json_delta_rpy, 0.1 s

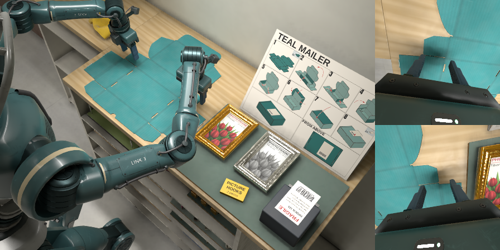R 604 -136 60, 10 6 -99, 6 -100 -5, 60. L 603 186 57, 10 -6 -99, -9 -99 6, 60. Base. Camera -59 -721 1124, 42 40 -81, 67 -74 -1

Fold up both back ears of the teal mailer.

{"right": {"position": {"x": 2.6, "y": 9.8, "z": -15.9}, "rotation": {"roll": 0.1, "pitch": 2.8, "yaw": 1.5}}, "left": {"position": {"x": 4.5, "y": 7.6, "z": -12.9}, "rotation": {"roll": -0.3, "pitch": 2.5, "yaw": -1.5}}}
